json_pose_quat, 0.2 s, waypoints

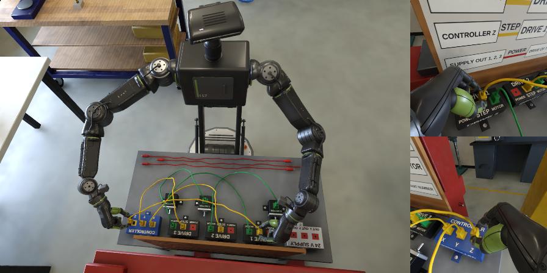R 616 -337 83, -2 64 -77, 100 3 0, 5, tips 16 33 124, 16 61 126, 7 45 62, -10 43 55, -22 42 50. L 621 213 82, -4 -64 -77, -100 6 1, 6, tips 15 -32 124, 16 -60 126, 7 -46 62, -10 -43 55, -22 -42 50. Base. Camera 756 77 1137, -46 -10 -88, -8 99 -8
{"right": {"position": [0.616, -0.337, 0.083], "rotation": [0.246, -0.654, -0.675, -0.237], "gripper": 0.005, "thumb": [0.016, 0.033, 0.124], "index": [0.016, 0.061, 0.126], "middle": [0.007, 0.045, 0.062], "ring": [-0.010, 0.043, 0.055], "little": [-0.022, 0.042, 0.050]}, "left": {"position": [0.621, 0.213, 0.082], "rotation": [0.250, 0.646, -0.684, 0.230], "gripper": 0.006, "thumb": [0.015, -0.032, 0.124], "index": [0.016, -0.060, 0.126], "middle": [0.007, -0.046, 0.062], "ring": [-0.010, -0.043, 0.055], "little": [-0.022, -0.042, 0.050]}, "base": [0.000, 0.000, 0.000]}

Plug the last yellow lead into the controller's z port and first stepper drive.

{"right": {"position": [0.616, -0.336, 0.084], "gripper": 0.000, "thumb": [0.018, 0.050, 0.119], "index": [0.019, 0.044, 0.119], "little": [-0.021, 0.042, 0.051]}, "left": {"position": [0.620, 0.213, 0.082], "gripper": 0.000, "thumb": [0.018, -0.049, 0.119], "index": [0.019, -0.043, 0.119], "little": [-0.022, -0.042, 0.051]}}
